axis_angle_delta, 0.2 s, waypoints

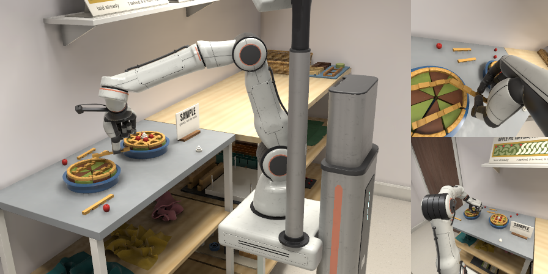R 579 171 944, 0 -3 -100, 66 -75 2, 0, tips 24 52 155, 26 79 157, 9 64 89, -14 61 80, -31 59 72. Base. Camera -468 1327 1564, 48 -80 -35, -86 -50 -4

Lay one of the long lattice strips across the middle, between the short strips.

position: 0.7 1.4 0.0; rotation: 0.04 -0.01 1.00 9.8; thumb: 0.1 0.8 -0.4; index: 0.1 -0.8 -0.4; middle: 0.0 0.0 0.0; ring: 0.0 0.0 0.0; little: 0.0 0.0 0.1
base: 0.0 0.0 0.0
